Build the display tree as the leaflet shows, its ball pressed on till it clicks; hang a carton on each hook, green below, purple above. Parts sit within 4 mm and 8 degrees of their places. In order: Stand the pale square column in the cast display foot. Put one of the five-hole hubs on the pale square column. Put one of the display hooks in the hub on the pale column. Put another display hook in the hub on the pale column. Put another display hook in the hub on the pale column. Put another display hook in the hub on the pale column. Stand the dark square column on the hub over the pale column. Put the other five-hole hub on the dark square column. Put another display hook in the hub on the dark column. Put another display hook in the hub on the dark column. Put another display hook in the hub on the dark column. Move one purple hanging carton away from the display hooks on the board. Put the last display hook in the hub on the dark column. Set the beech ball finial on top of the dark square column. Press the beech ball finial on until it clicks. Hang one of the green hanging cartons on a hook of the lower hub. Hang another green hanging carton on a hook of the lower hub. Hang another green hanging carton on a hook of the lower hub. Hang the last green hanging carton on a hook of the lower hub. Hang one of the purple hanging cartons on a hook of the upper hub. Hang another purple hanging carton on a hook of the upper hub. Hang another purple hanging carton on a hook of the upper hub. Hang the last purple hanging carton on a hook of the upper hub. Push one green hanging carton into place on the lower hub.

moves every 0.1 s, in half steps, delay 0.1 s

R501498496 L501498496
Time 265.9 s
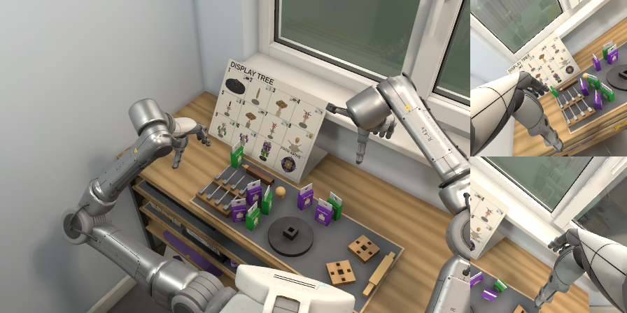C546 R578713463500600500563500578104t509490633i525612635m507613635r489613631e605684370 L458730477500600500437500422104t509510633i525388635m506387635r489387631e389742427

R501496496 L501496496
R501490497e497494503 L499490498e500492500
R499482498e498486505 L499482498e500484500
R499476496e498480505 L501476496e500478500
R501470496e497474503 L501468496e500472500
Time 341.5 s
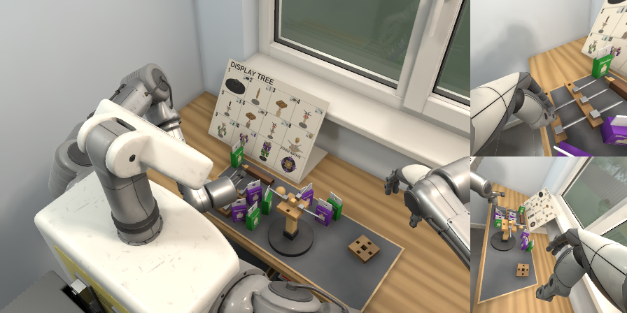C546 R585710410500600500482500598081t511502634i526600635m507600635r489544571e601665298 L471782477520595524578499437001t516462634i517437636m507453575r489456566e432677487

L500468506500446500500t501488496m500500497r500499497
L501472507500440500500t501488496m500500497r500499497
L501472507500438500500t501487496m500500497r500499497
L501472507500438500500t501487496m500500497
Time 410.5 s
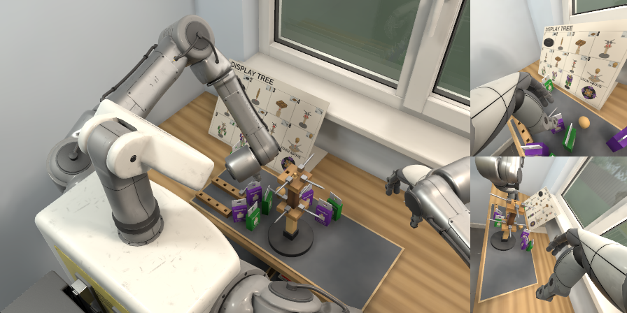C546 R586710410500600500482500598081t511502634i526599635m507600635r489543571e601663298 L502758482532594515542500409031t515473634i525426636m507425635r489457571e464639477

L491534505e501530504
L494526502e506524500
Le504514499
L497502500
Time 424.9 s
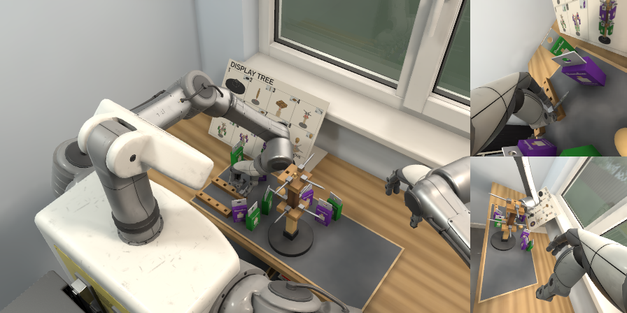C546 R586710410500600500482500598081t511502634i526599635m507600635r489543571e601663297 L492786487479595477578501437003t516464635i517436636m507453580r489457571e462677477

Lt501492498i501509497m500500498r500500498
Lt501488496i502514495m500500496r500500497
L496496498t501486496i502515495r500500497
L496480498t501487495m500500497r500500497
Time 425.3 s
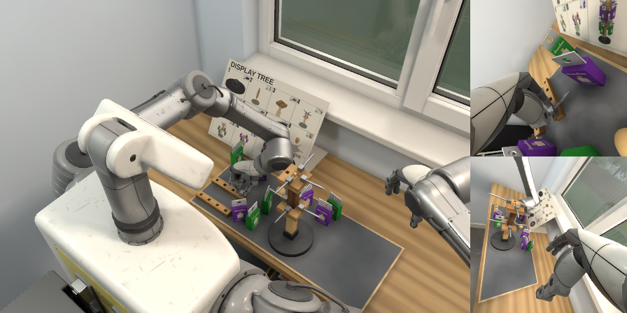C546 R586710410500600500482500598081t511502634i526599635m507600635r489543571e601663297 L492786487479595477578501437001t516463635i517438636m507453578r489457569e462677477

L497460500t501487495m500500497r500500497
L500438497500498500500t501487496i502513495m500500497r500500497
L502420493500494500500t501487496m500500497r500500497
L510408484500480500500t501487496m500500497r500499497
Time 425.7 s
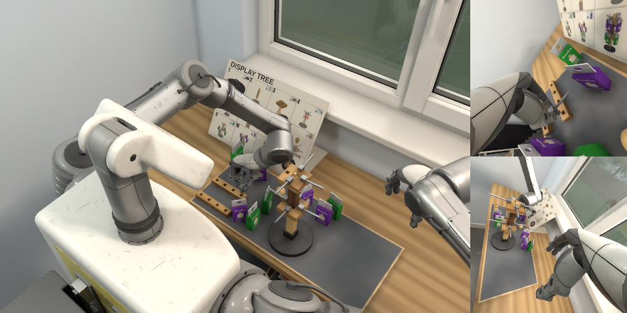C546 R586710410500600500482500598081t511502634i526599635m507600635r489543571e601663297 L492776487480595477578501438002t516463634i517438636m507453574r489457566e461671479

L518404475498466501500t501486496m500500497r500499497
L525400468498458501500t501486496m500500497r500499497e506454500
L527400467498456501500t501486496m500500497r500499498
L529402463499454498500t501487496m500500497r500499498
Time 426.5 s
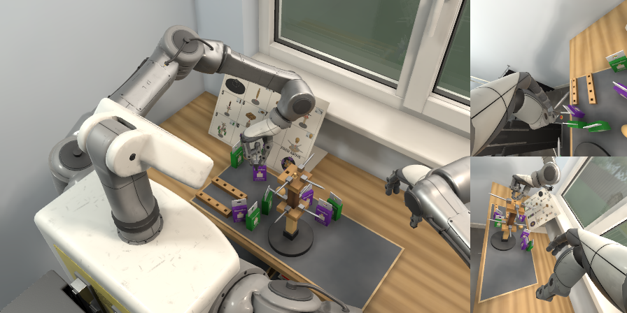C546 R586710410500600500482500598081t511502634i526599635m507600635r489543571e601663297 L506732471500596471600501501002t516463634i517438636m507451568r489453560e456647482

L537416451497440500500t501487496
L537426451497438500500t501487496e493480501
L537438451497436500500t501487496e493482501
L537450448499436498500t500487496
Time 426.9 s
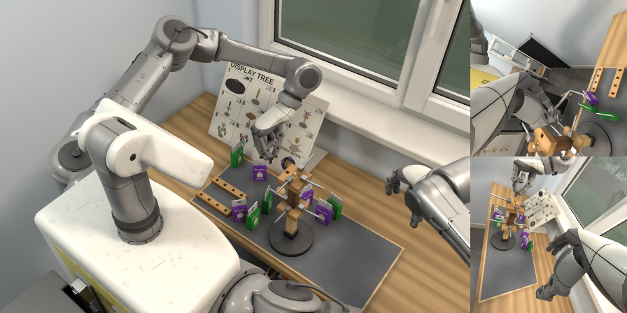C546 R586710410500600500482500598081t511502634i526599635m507600635r489543571e601663297 L514718462511596473592501539002t516463634i517438636m507451568r489453560e455643482

L535460449499438498500t500487496
L531482456497448497500t500487496
L523500468497460497500t500487496
L511506482497478500500t500487496
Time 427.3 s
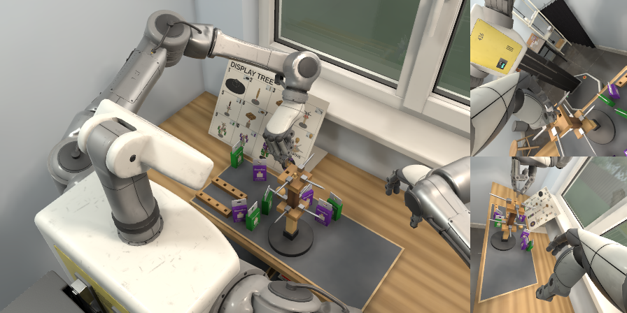C546 R586710410500600500482500598081t511502634i526599635m507600635r489543571e601663297 L522712453522596480569500572002t516463634i517438636m507451568r489453560e451640483

Lt500487496
Lt500487496
Lt500487496
L496498498499500498500t500487496
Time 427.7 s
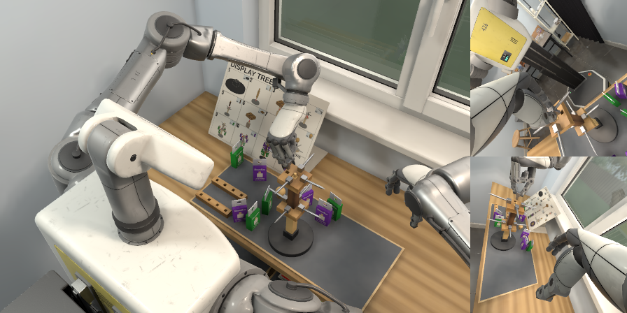C546 R586710410500600500482500598081t511502634i526599635m507600635r489543571e601663297 L524713452523595480564501577002t516463634i517438636m507451568r489453560e451641483

Lt500487496
Lt500487496
L496504498502502499500t500487496
L495508497503506500500t500487496
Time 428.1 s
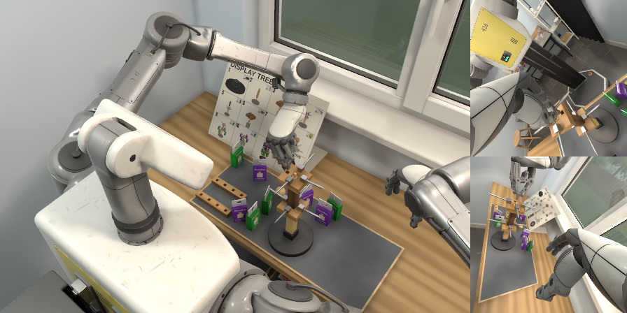C546 R586710410500600500482500598081t511502634i526599635m507600635r489543571e601663297 L524713451523595480564500577002t516463634i517438636m507451568r489453560e450641483

L495510497t500487496
L496514498502502499500t500487496
L497522500t500487496
L497524500t500487496
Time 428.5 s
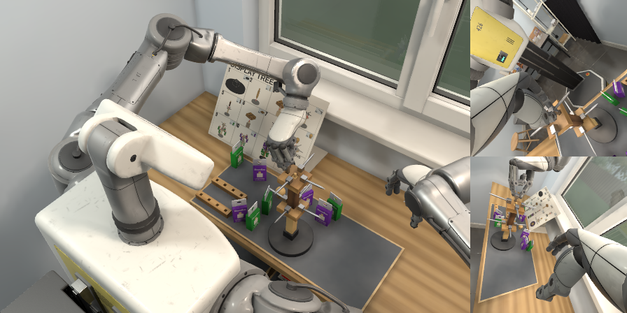C546 R586710410500600500482500598081t511502634i526599635m507600635r489543571e601663297 L524717451523595481567499575002t516463634i517438636m507451568r489453560e451643483

L494516500t500487496
Lt500487496
Lt500487496
Lt500487496
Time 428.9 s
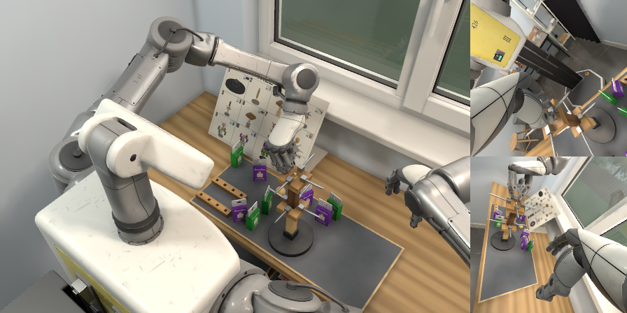C546 R586710410500600500482500598081t511502634i526599635m507600635r489543571e601663297 L523719451523595481566499575002t516463634i517438636m507451568r489453560e451644483

L497498500t500487496
Lt500487496
Lt500493498i501507498
Lt500501500i500501500
L496496498i500499500
hold
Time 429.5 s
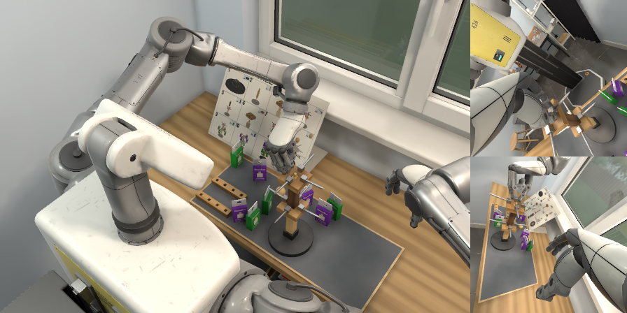C546 R586710410500600500482500598081t511502634i526599635m507600635r489543571e601663297 L523719451523595481566499575004t516465635i517437636m507451568r489453560e452644483

Lt500500499i500499500
L497498500t500501500i500499500
L497488500t499505500i499495500m500500501
L497470500i499494499m500500502r500502505
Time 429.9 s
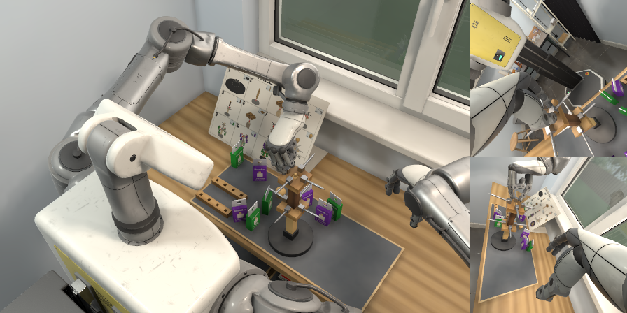C546 R586710410500600500482500598081t511502634i526599635m507600635r489543571e601663297 L523719451523595481566499575006t516466634i517436636m507451568r489453560e452644483

L497452500t499502500i499496500m500501508r500503507
L496438498i500498500m500501505r500503507
L496436498m500501508r500501506
L496446501t500499500m500500506
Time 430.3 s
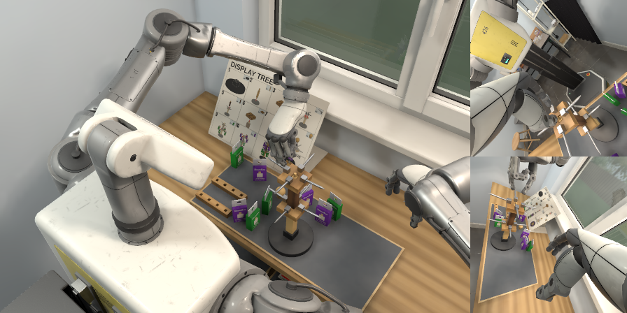C546 R586710410500600500482500598081t511502634i526599635m507600635r489543571e601663297 L523708451523595481566499575011t515469634i516430636m507453574r489457568e450639483

L497464500
L497484500r500500501
Lm500500501
hold
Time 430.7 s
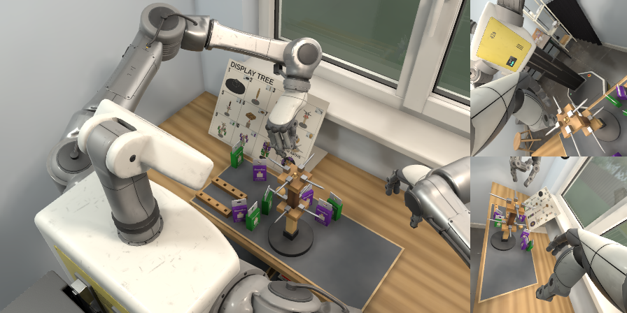C546 R586710410500600500482500598081t511502634i526599635m507600635r489543571e601663297 L523702451523595481566499575010t515468634i517430636m507453579r489457571e449635483

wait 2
Lt499504501i500494501m499500505
Lt497517502i500481502m499496522
Lt495531501i506466501m498472546
Lt494536498i506468499m498447548
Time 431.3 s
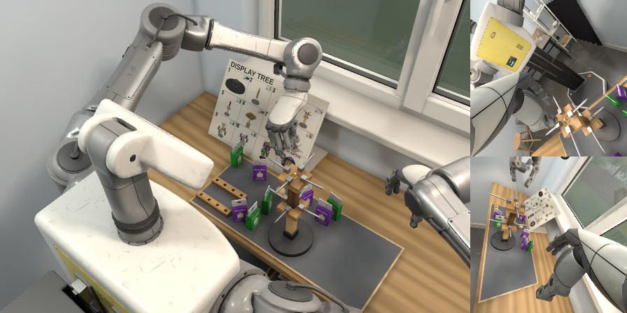C546 R586710410500600500482500598081t511502634i526599635m507600635r489543571e601663297 L523702451523595481566499575019t515473636i517423637m507453587r489457571e449636483

Lt496526496i506477497m500441530
Li505490497m502464508
Lm502482501
Lm501493500
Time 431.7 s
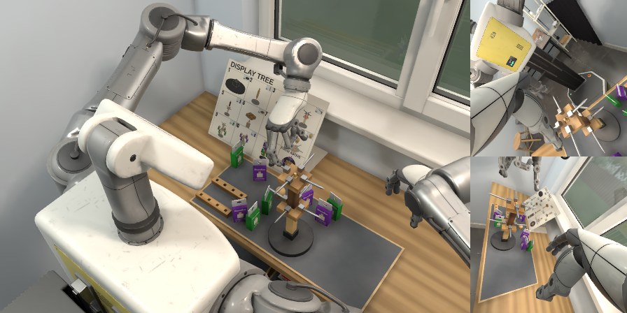C546 R586710410500600500482500598081t511502634i526599635m507600635r489543571e601663297 L523702451523595481566499575101t509509633i524389635m505394635r489457571e449636483

L496498501500498500500t500497500i501498499m501504500
L496496508500488503500t501494501i500500499m500510500e497496500
L497494515498476504500t501491501i500503499m500512500
L497492524498462507500t502490500i500505498m500510500
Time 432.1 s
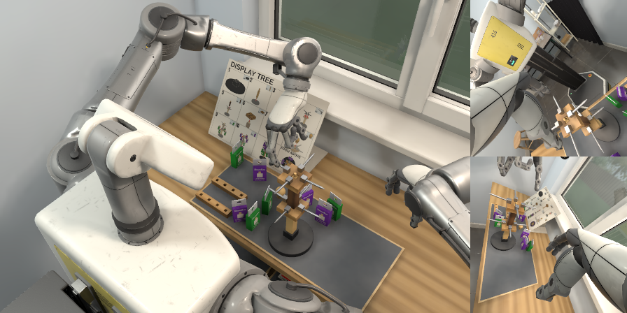C546 R586710410500600500482500598081t511502634i526599635m507600635r489543571e601663297 L524701452523596482562500579093t510505633i525395637m507396635r489457571e448635483

L496496532499452508500t502489500m500510500
L497500537499448508500t502489500i500505499m500511500
L497506537496446508500t502489500i500507500m500511500
L498514535496446508500t502489500i500510500m500505500
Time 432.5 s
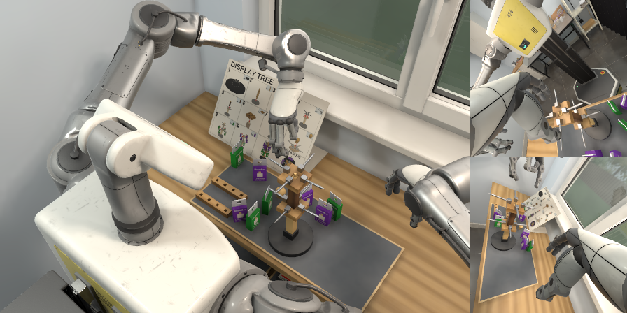C546 R586710410500600500482500598081t511502634i526599635m507600635r489543571e601663297 L524701458521597488535504594074t511493634i525400635m507407635r489457571e442635485

L498526535499446508500t501496500i500511500m500505500
L498540535499446508500t500497500i500511500
L497552537498446510500t500497500i500505500m500503500e475518508
L497568537498446510500t500501500i501500500m500501500
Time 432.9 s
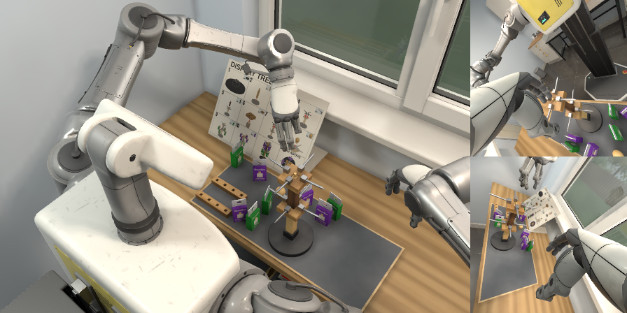C546 R586710410500600500482500598081t511502634i526599635m507600635r489543571e601663297 L524708468517598495489507599053t513484634i525415635m507416635r489457571e434638487

L498580535499446508500t500496500i500501500m500503500r500500499
L499586533500450506500t500500501m500501500r500500501
L499590530500454506500t500498500i500501500m500501500
L499592527500458506500t500493499i500504500m500502499r500500499
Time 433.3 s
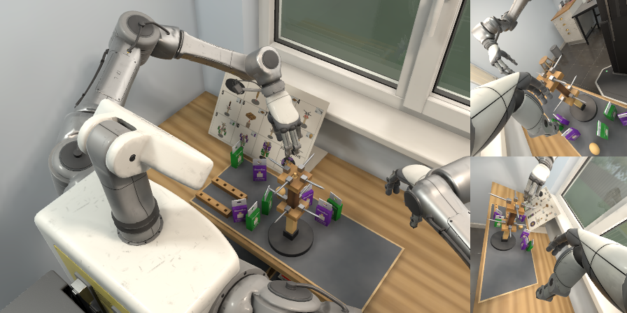C546 R586710410500600500482500598081t511502634i526599635m507600635r489543571e601663297 L524724475511599499455506589049t513482634i526415635m507418635r489457571e431644489

L499596524500462506500t500499500i500501500m500499500r500500499
L498596523501466504500r499500500
L498596520501468504500r500500501
L500596518501470504500
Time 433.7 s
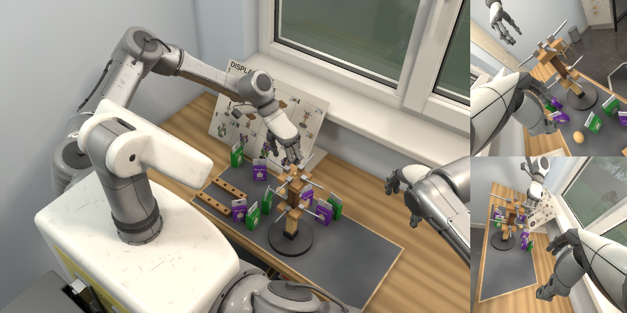C546 R586710410500600500482500598081t511502634i526599635m507600635r489543571e601663297 L524744481506600500431504572047t514480634i526417635m507417635r489457571e431655489

L498596520501468504500
L498596520501468504500
L498594520501470504500
L499582511500478503500
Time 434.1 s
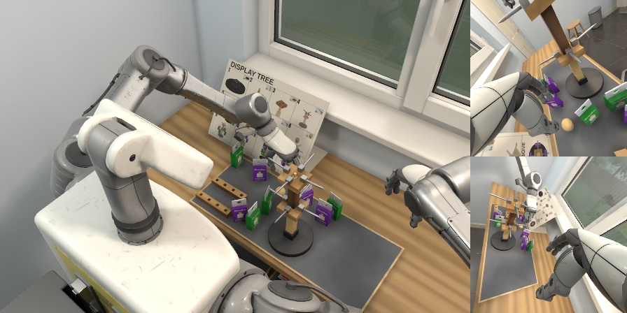C546 R586710410500600500482500598081t511502634i526599635m507600635r489543571e601663297 L524765486501600500416501554048t513481634i526417635m507417635r489457571e433668488

L500566506501486502500
L498536501
L499512498
L499500498502500499500
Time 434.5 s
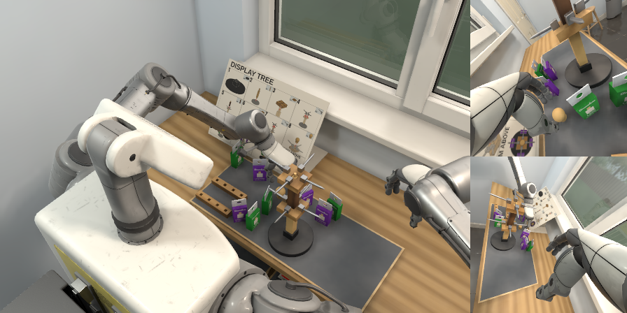C546 R586710410500600500482500598081t511502634i526599635m507600635r489543571e601663297 L524779488499600500410499543048t513481634i526417635m507417635r489457571e435678486

hold
hold
L496516498502500499500
L496536498
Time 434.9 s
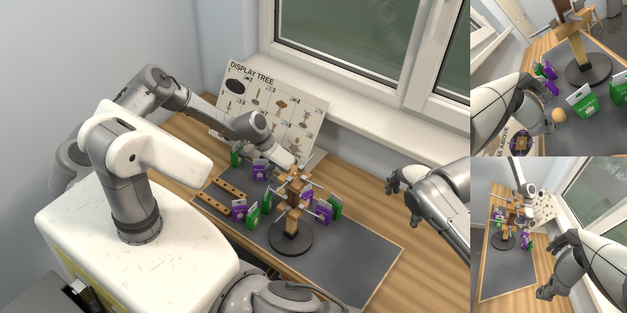C546 R586710410500600500482500598081t511502634i526599635m507600635r489543571e601663297 L524779488500600500410500543048t513481634i526417635m507417635r489457571e435678486

L497540497
L500534497
L499518498
hold
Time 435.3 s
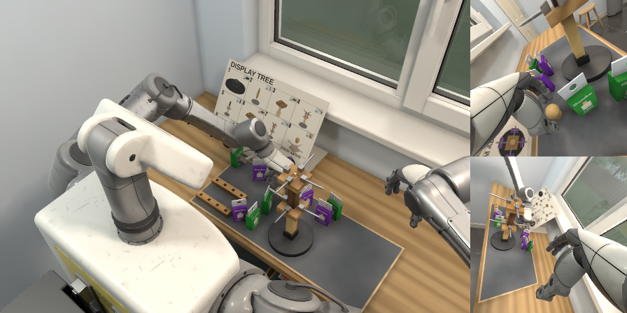C546 R586710410500600500482500598081t511502634i526599635m507600635r489543571e601663297 L524787488500600501410500543048t513481634i526417635m507417635r489457571e436685484

hold
hold
hold
L497500500
Lt501496500i500503500m500503500
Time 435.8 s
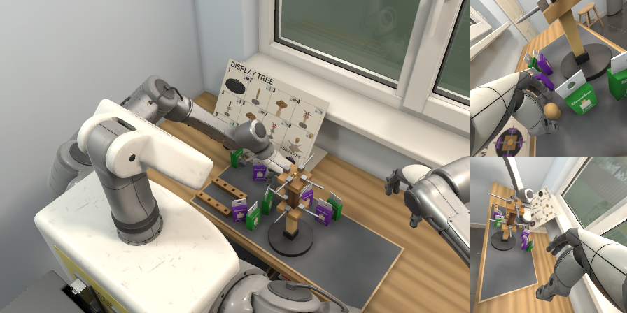C546 R586710410500600500482500598081t511502634i526599635m507600635r489543571e601663297 L524788488500600501410500543048t513481634i526417635m507417635r489457571e436686484

Lt501494500i500505500m500505500
hold
Lt501495500i500504500m500505500
Lt501496500i500504500m500505500
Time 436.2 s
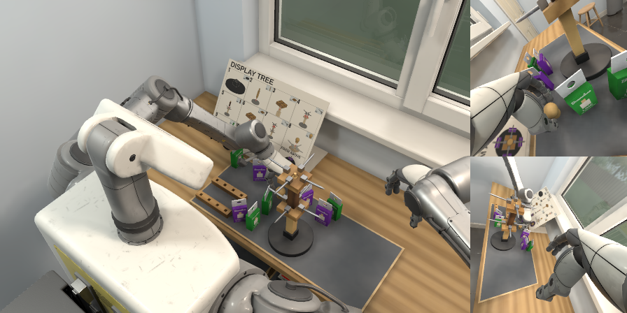C546 R586710410500600500482500598081t511502634i526599635m507600635r489543571e601663297 L524788488500600501410500543039t514476634i525421635m507421635r489457571e436686484

Lt501496500i500504500m500505500
Lt501496500i500504500m500505500
Lt501496500i500504500m500505500
Lt500500499i500504500m500502500
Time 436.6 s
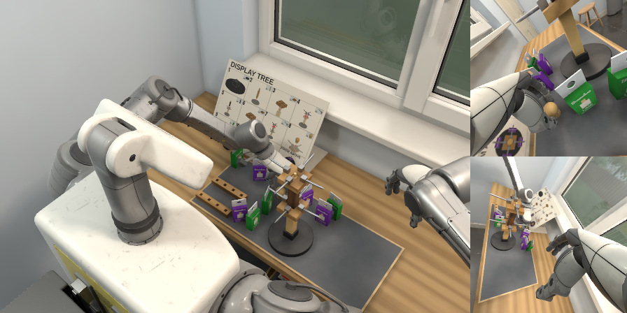C546 R586710410500600500482500598081t511502634i526599635m507600635r489543571e601663297 L524788488500600501410500543030t515472634i525426635m507427635r489457571e436686484

Li500505500m500499500
Lt501485497i499505499m500506498r500500499
Lt503471492i498510497m500513495r500500497
Lt503474493i499509497m500511496
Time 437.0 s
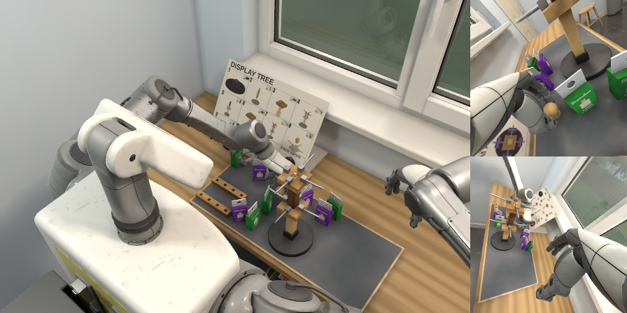C546 R586710410500600500482500598081t511502634i526599635m507600635r489543571e601663297 L524788488500600501410500543027t515472634i526429636m507428635r489457571e436686484

Lt502476492i499512496m500512495r500500497
L499482498t502475491i498513496m499513495r500500497
L499454498t502475491r500500497
L499424496502504499500t502475491r500500497
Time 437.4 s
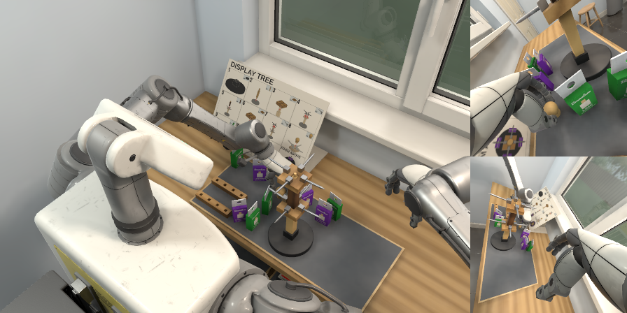C546 R586710410500600500482500598081t511502634i526599635m507600635r489543571e601663297 L524787488500600501410500543024t515469634i526428635m507429635r489456567e436685484

L497406487500510500500t502473491i498514496m500514495r500499497
L498396479498514501500t503470489i498516495m500515494r500499497
L501394473498518501500t503466486i498517494m500517492r500499497
L501394470498520501500t504465485i498518494m500518492
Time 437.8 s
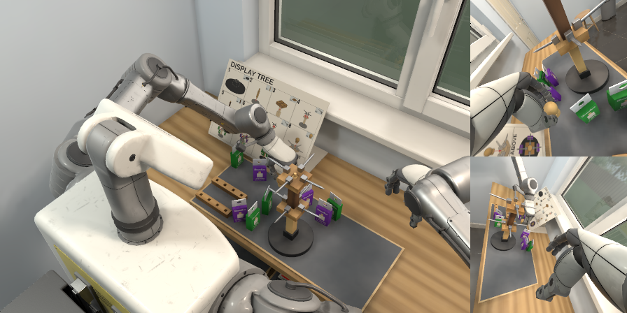C546 R586710410500600500482500598081t511502634i526599635m507600635r489543571e601663297 L524769486501600502413500549024t515469634i525428635m506429635r489456563e434669488

L501394470498522501500t504465485r500499498
L501394470498522501500t503465485
L501394470498522501500t503465485r500498499
L500394469498524501500t503465485
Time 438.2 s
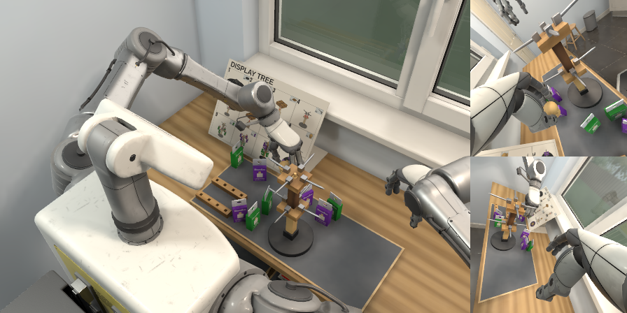C546 R586710410500600500482500598081t511502634i526599635m507600635r489543571e601663297 L525746479501600502421500561024t515469634i527429635m508429635r489455561e433652489

L500396463498526501500t504465485
L502400459498530501500t504465485m498518492e515440487
L502402453498534501500t504465485
L503406445498538501500t504465485
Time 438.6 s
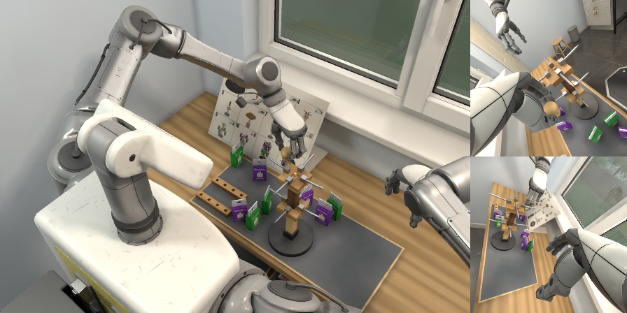C546 R586710410500600500482500598081t511502634i526599635m507600635r489543571e601663298 L526722471501600502437499577024t515469634i527428635m507429635r489453560e434634486

L505410438498544501500t504465485
L506434430498550501500t504465486
L505472422498556501500t504465486
L506506427498554501500t504465486
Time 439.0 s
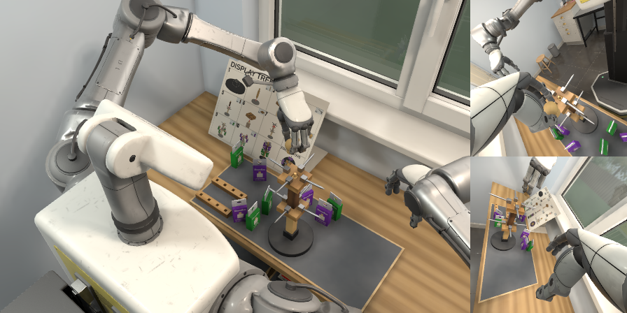C546 R586710410500600500482500598081t511502634i526599635m507600635r489543571e601663298 L527706457502600501466499594023t515468634i526428635m506429635r489453560e442628483

L505532441500542500500t504465486
L500534463500526500500t504465486
L497516484498512501500t503465486
L495502497t502472489i497515495m500514494
